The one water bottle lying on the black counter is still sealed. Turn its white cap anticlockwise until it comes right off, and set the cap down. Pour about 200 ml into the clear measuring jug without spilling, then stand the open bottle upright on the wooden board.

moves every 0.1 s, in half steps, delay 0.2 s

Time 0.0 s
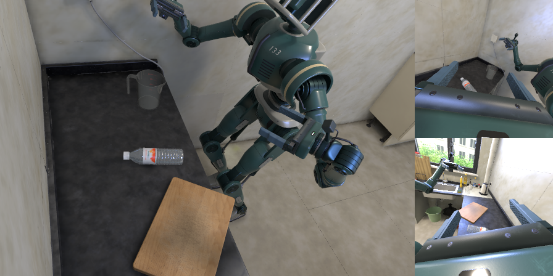C547 R495643509516507402411458482110e520699591 L571641400419508559559498581110e644697402

hold
R501500498 L496504502
R501500496 L490512505500498497500
R501502493 L480526512500494494500
R501502490 L469542518498490490500
R503502484 L456558523498488487500
R504504480500500500497 L447572528497486485500
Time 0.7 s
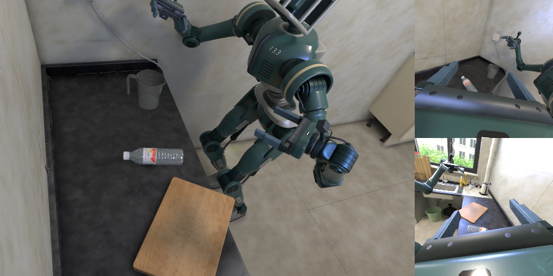C547 R495644508517507402411458482110e520699590 L566647402417512555555497583110e644700404

R505504475 L440580533497484482500
R505504470 L439580535497482482500
R507506464502500501500 L437582533497482482500
R507508461504502501496 L440582530497484482500
R507506458506504500500 L442582532497484482500
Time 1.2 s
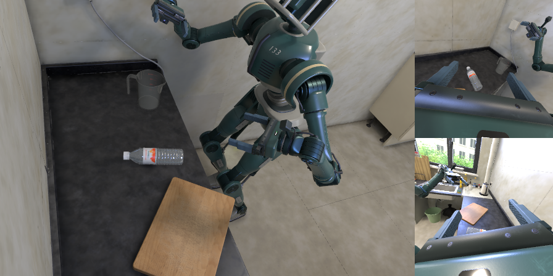C547 R496645500517508402411458482107e519700587 L550668411413527542541491591110e648705409

R506508456509504502497 L440580533497482482500
R505510457512504502500 L440580533497482482500
R502508460514506502500 L440580533497482482500
R503506466516506503500 L440582533497482482500
R501506472515506504495 L442580532497482482500
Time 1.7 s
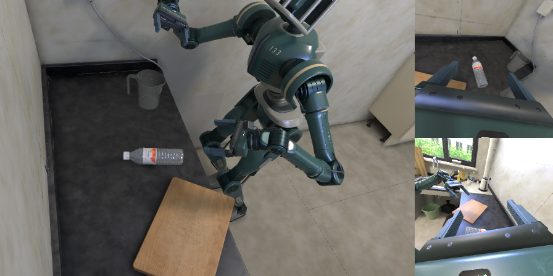C547 R498647489513517402411459481100e516696581 L534690420414542528525488596110e648703407

R499506476513506503500 L442582532497482482500e438524499
R501506477512504502500 L442582532497482482500e426544516
R503504481510504501500 L442580532497482482500e420552529
R503504484509504502500 L442580532497484482500
R500502487507502501500 L448572530497486482500
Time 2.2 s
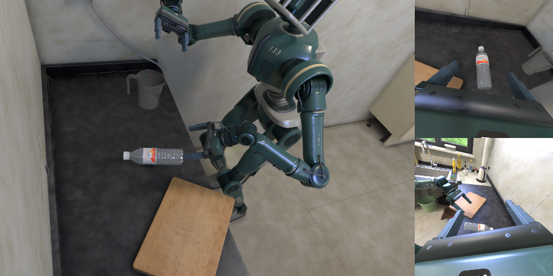C547 R498649482508529405411459480095e513690578 L519713429419557512507488599110e631710408

R501502490506502500497 L457560526497486485500
R501502493504502501500 L466546518498488490500
R501500496 L480530512498494493500
R500500497 L490514505
L496504502
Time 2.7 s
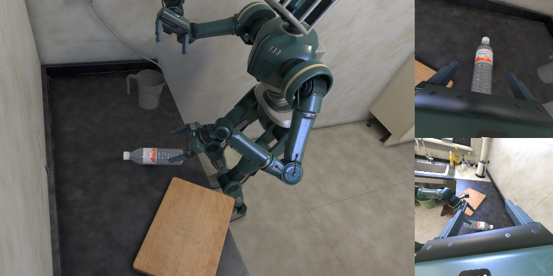C547 R498649479506534406411459480092e512687576 L508727435425566503495490599110e617718417

L499500502500498500500
hold
L500500500500500500500
hold
hold
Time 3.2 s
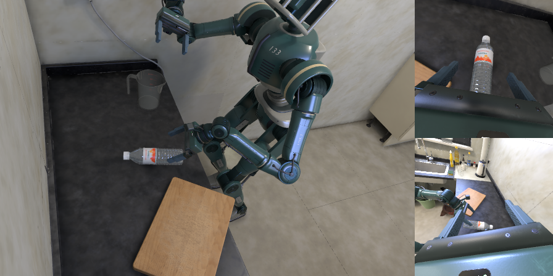C547 R498649479506534406411459480092e512687576 L508728435426567502494490599110e616718418

hold
L498502499500500497500
L497504500499500492500
L493508502500500484500
L487510502500500479500
L483512504498500472500
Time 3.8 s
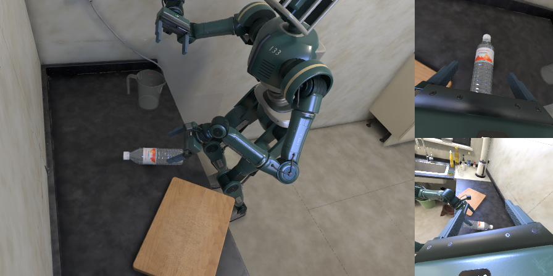C547 R498649479506534406411459480092e512687576 L507729435430571502494491599110e613718417

L482516506497500466500
L482516506500500463500
L483514504500500463497
L483512504498500462500
L483514504497502463497e429462513
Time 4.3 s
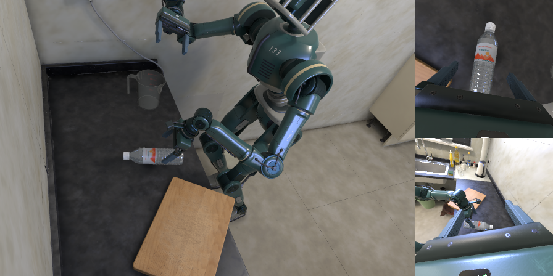C547 R498649479506534406411459480092e512687576 L502733436455589502491494599109e594712419

L482514506497502463500e431454507
L483518504499500465495e434452510
L487534502499498467500e446466520
L493550502499500470494
L499558502500500479500
